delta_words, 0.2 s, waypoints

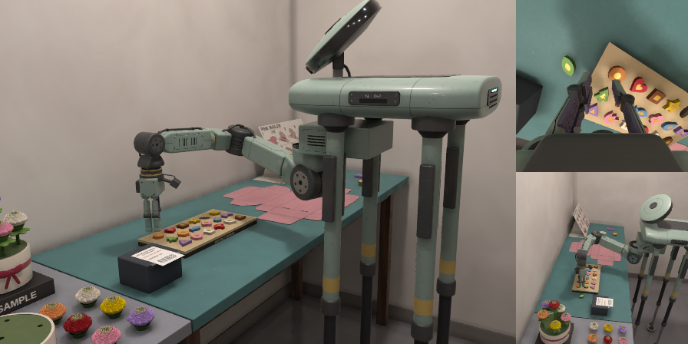R -324 451 1353, 0 100 0, 9 0 100, 34. Base. Camera 1331, 0 22 98, 100 2 0

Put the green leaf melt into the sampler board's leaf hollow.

R left 17 down 6 near 50 ccw 7 B500500500
